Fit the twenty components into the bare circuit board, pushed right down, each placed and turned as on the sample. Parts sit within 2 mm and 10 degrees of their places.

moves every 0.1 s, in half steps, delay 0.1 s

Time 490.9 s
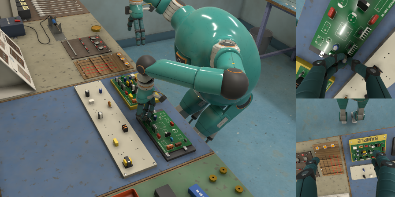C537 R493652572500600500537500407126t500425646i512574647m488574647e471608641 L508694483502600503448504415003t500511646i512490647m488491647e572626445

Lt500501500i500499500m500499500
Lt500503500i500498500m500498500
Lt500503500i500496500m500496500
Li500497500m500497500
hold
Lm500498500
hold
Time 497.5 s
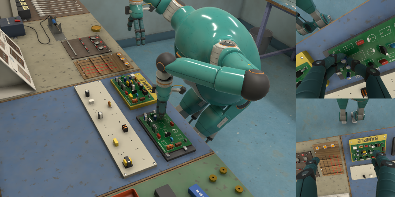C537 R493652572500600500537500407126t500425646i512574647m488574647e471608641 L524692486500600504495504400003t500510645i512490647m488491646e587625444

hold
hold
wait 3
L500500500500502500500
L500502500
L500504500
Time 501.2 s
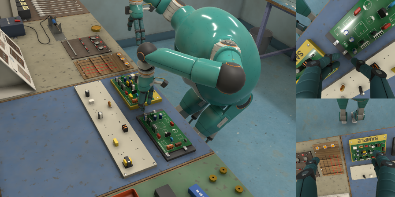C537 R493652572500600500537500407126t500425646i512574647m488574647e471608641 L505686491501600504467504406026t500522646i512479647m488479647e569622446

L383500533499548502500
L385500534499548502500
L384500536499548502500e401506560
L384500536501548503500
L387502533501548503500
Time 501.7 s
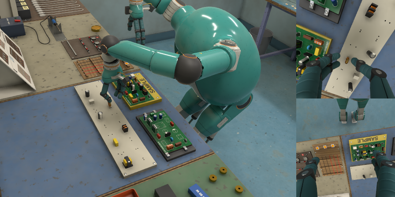C537 R493652572500600500537500407126t500425646i512574647m488574647e471608641 L473686501503600503429504429026t500522646i512479647m488479647e538624460

L401510529499542502500
L420518522499534502500
L449526513499520502500
L476530504499508502500
L493528501
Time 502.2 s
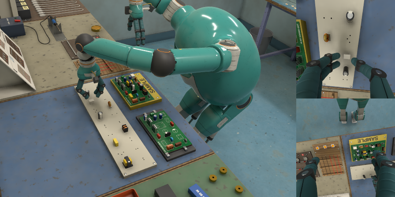C537 R493652572500600500537500407126t500425646i512574647m488574647e471608641 L452690507504600502412504453026t500522646i512479647m488479647e520630477

L500522500
L500514500
L501508498
hold
L500500500
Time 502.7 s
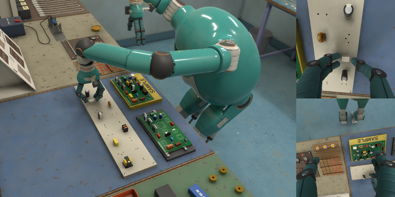C537 R493652572500600500537500407126t500425646i512574647m488574647e471608641 L452695507503600501412503454026t500522646i512479647m488479647e519632477

hold
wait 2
L500506500500502500500
L498512499t500495500i500504500m500504500
L500512500i500505500m500505500
L500508500t500494500i500505500m500505500
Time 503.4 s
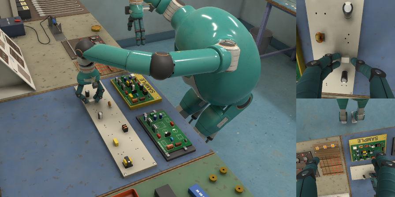C537 R493652572500600500537500407126t500425646i512574647m488574647e471608641 L452696507503600501411503454022t500520646i512480647m488481647e519633477

Lt500494500i500505500m500505500
Lt500499500i500502500m500505500
Lt500498499i500502499m500502499
Lt500496498i500503499m500502499
hold
hold
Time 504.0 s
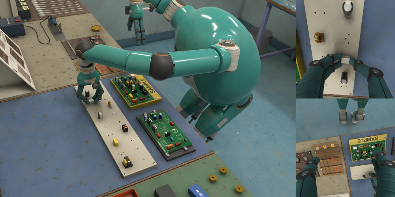C537 R493652572500600500537500407126t500425646i512574647m488574647e471608641 L452697507503600501411503454015t500517646i512484647m488484647e519633477

L500492500
L500480500
L504466500502498501500
L514458498500492500500
L540456491500474500500
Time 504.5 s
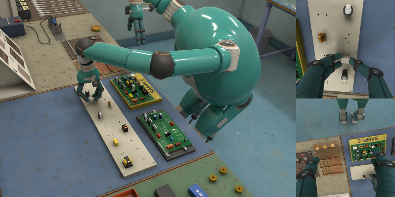C537 R493652572500600500537500407126t500425646i512574647m488574647e471608641 L452693507503600502411503454015t500516646i512483647m488484647e519632477

L572462485500456500500
L600474478499440502500e578464429
L619488477500428500500e592466427
L627496474500424500500e602474430
L629498475501422498500e605482438
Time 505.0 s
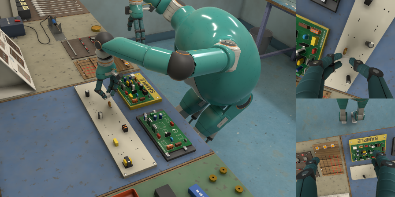C537 R493652572500600500537500407126t500425646i512574647m488574647e471608641 L473685503500600502439502421015t500516646i512483647m488484647e536623462

L629500475501422498500e609486447
L629502475501422498500e614490454
L627500474501422498500
L624502475503424499500
L609510478504434497500
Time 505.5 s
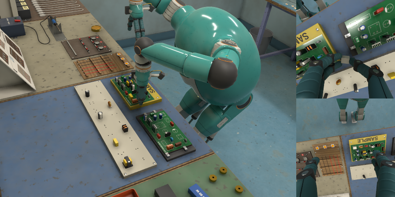C537 R493652572500600500537500407126t500425646i512574647m488574647e471608641 L507685496498600503506503400015t500516646i512483647m488484647e566620448

L589518482502446496500
L555526489501466498500
L523532494501484498500
L506530496
L500524500
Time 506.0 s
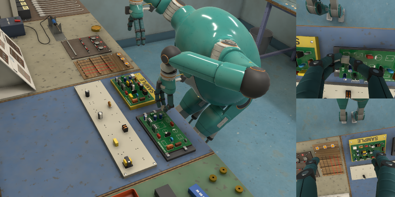C537 R494652572500600500537500407126t500425646i512574647m488574647e471608641 L527690492497600504546504411015t500516646i512483647m488484647e587623444

L500514500
L500506500
hold
hold
hold
hold
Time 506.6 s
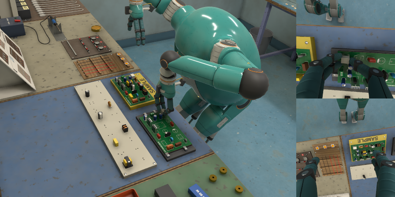C537 R493652572500600500537500407126t500425646i512574647m488574647e471608641 L527693492498600504546504411015t500516646i512483647m488484647e586624444

hold
L498500499500494500500
L498502499501490498500
L498504499
L500504500
L500504500
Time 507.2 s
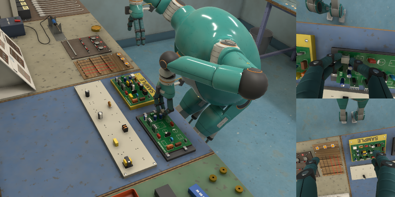C537 R493652572500600500537500407126t500425646i512574647m488574647e471608641 L527694492499600504550504413015t500516645i512483647m488484647e585624444

L500506500
hold
hold
hold
L500502500
L500506500
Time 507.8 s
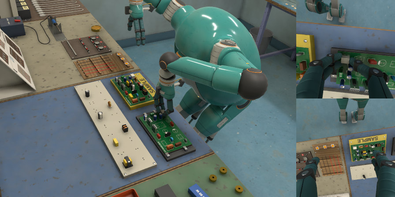C537 R493652572500600500537500407126t500425646i512574647m488574647e471608641 L527695492499600504550504413015t500516645i512483647m488484647e585625444

L500506500
Lt500498499
Lt500499500i500501500m500501500
Lt500501500i500499500m500499500
Lt500502500i500498500m500497500
L500502500t500503500i500497500m500496500
L500502500
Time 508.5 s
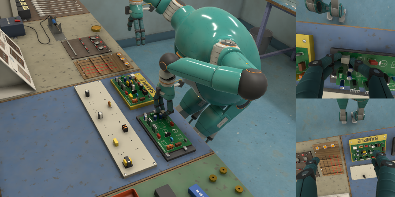C537 R493652572500600500537500407126t500425646i512574647m488574647e471608641 L527696492499600504550504413018t500518645i512482647m488483647e585625444

hold
Lt500503500
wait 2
Lt500502501
hold
Lt500502501
L500500500
L500492500
L498480499t500501500i500502499m500501499
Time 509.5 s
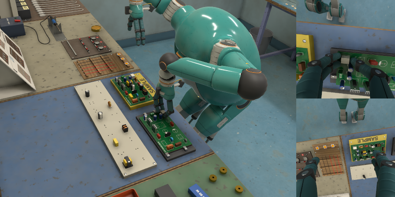C537 R493652572500600500537500407126t500425646i512574647m488574647e471608641 L527695492499600504550504413023t500521646i512480647m488480647e585625444

L490468497502504501500t500499500m500501500
L477462497500512500500t500498500i500501500
L445466493500528500500
L414474488499544502500e428482511
L391488486499554502500e410484515
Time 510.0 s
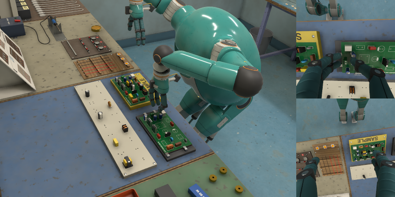C537 R494652572500600500537500407126t500425646i512574647m488574647e471608641 L518687491499600505537505407021t500520646i512481647m488481647e581623444

L380496485499558502500
L378502484499560502500
L378502484499562502500
L378500484499562502500
L380502485499560502500e404514544
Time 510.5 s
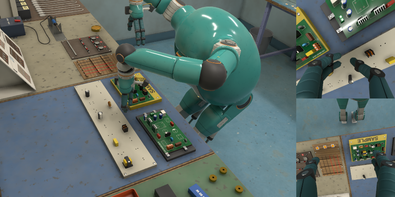C537 R494652572500600500537500407126t500425646i512574647m488574647e471608641 L487686486501600504483504402021t500519646i512481647m488481647e555622450

L394508485499554502500e415516545
L414514488499544502500e433516540
L448520492499528502500
L476524495499512502500
L493520496499504502500
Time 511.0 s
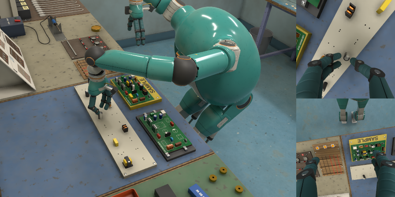C537 R493652572500600500537500407126t500425646i512574647m488574647e471608641 L465689484503600503447504415021t500519646i512481647m488481647e535627461

L498516499
L500510500
L500506500
hold
hold
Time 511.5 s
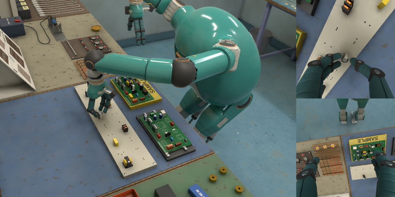C537 R493652572500600500537500407126t500425646i512574647m488574647e471608641 L464692483502600503446504416021t500519646i512481647m488481647e534628461

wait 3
L500506500
L500512500t500495500i500505500m500505500
L500512500i500506500
L500506500t500494500i500506500m500506500
L499504502t500494500i500506500m500506500
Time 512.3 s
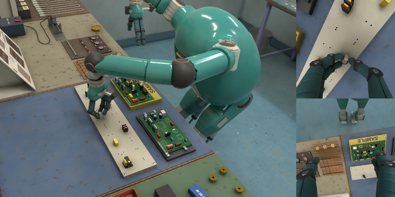C537 R493652572500600500537500407126t500425646i512574647m488574647e471608641 L464694483502600503446504416013t500515646i512486647m488485647e534629461

Lt500499500i500506500m500506500
Lt500497499i500503499m500502499
Lt500496498m500502498
hold
hold
L500490500
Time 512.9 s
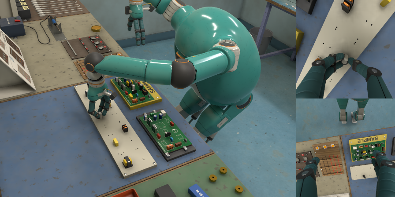C537 R493652572500600500537500407126t500425646i512574647m488574647e471608641 L464695483502600503446504416009t500514646i512488647m488487647e534629461

L500478500
L505464498
L515456496
L544454488
L574460481
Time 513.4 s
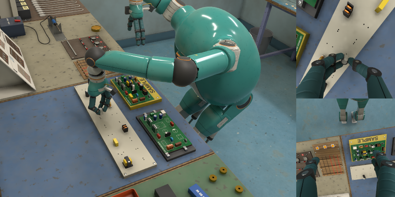C537 R493652572500600500537500407126t500425646i512574647m488574647e471608641 L465688483502600503446504416009t500514646i512488647m488487647e536627460

L605474474
L623486468
L631494465
L632500468
L632502468
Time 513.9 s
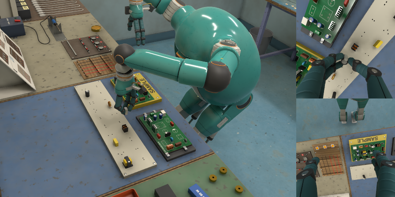C537 R493652572500600500537500407126t500425646i512574647m488574647e471608641 L493682476501600503446503416009t500514646i512488647m488487647e562623448

L630502469
L615510470
L592518477
L556526486
L525532495
